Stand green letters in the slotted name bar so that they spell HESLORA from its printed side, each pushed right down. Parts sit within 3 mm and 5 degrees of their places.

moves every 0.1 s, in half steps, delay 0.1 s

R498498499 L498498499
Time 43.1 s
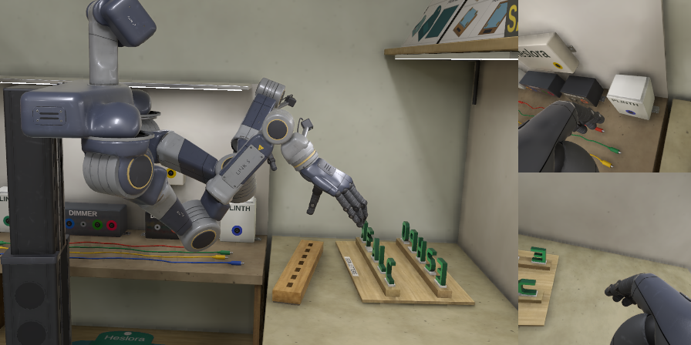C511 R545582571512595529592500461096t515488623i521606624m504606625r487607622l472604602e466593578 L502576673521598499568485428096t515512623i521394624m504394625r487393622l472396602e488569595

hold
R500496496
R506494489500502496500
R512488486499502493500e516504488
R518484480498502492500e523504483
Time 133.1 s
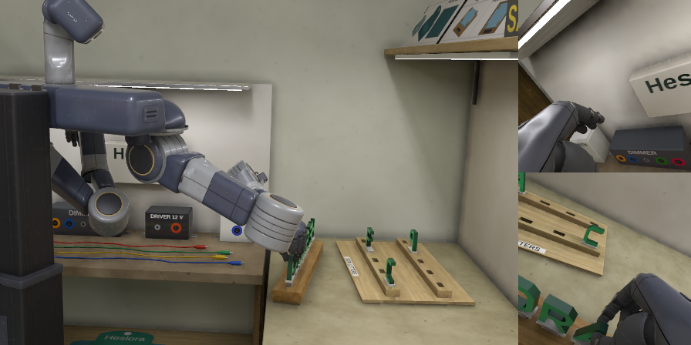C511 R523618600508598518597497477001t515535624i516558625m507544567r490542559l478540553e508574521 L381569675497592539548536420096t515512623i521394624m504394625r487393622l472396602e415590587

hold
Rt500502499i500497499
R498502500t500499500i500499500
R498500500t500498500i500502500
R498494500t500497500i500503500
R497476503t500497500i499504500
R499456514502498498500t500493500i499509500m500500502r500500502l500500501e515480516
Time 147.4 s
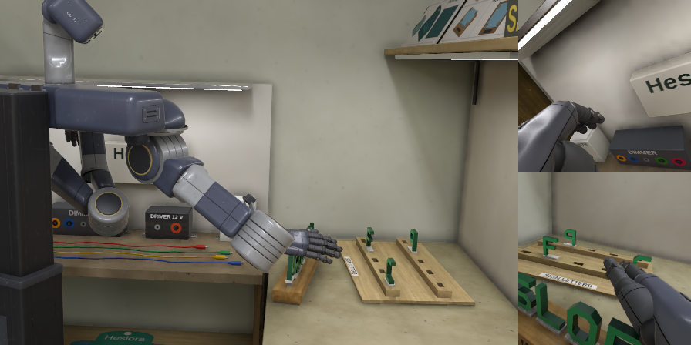C511 R530629622525582552596473495030t556604574i527644596m504654602r482645597l460623585e503584520 L381569675497592539548536420096t515512623i521394624m504394625r487393622l472396602e415589587

R497550503e489522504
R500544502e487522503
R500538500e486520499
R503536503
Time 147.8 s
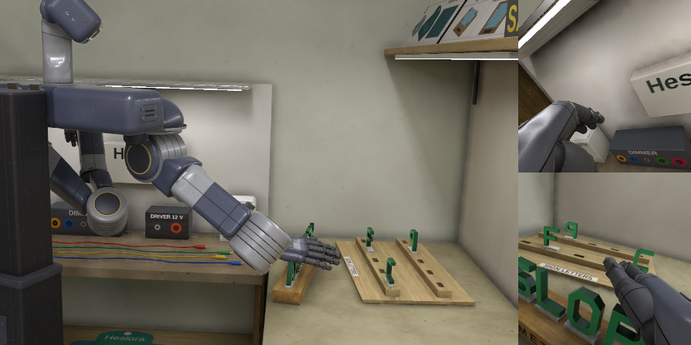C511 R529633621525584548596473498030t556604574i527644596m504654602r482645597l460623585e504584522 L380569675497592539548535420096t515512623i521394624m504394625r487393622l472396602e415590587

R503518503
R505488503
R505466503
R503458503e492496488
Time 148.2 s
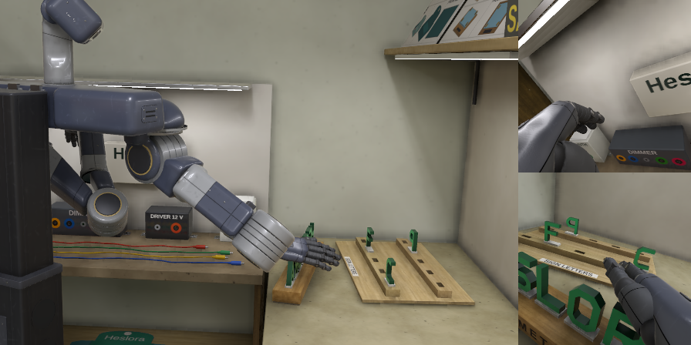C511 R530631622523584548597475497030t556604574i527644596m504654602r482645597l460623585e503584521 L381570675497592539548536420096t515512623i521394624m504394625r487393622l472396602e415590587

R498466502509502496500e499492494
hold
R496494499
hold
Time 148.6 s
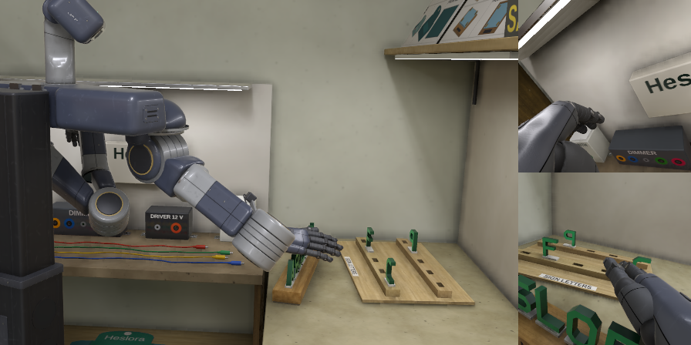C511 R530626622525582552596473495030t556604574i527644596m504654602r482645597l460623585e503583520 L381569675497592539548535420096t515512623i521394624m504394625r487393622l472396602e415590587

hold
hold
R498474500500500502500
R498448502499498504500
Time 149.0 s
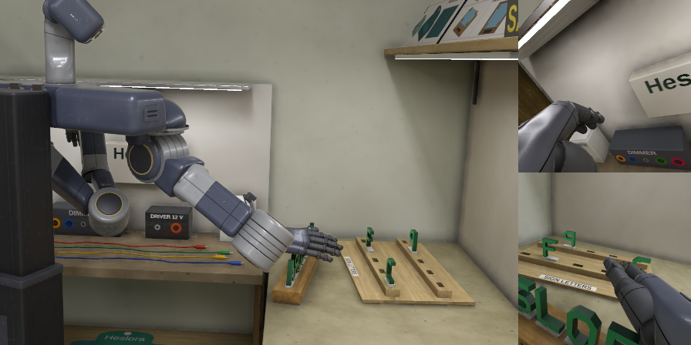C511 R530626622525582552596474495030t556604574i527644596m504654602r482645597l460623585e504582520 L381569675497592539548536420096t515512623i521394624m504394625r487393622l472396602e415590587

R493424503500496508500e521456498
R486406507499496512500e530444503
R472400514499494512500e533444518
R460404522499494512500e536450533
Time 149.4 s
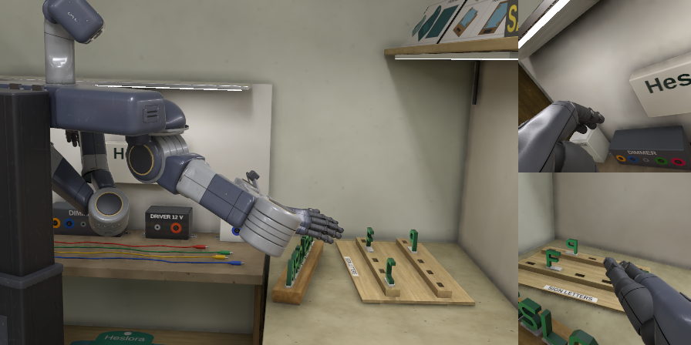C511 R529611623519583552598479497030t556604574i527644596m504654602r482645597l460623585e507575520 L381569675497592539548536420096t515512623i521394624m504394625r487393622l472396602e415590587

R456408523497494514500e538450541
R456414523497494512500e535452547
R456436523498494508500e528464547
R458462522501496506500e521480546
